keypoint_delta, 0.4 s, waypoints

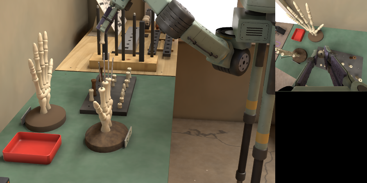R -125 384 1480, -51 81 -30, -18 24 95, 18. Base. Camera 1491, 0 40 92, 100 -1 0

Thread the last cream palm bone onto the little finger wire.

R513481411499491488501492471 B500500500
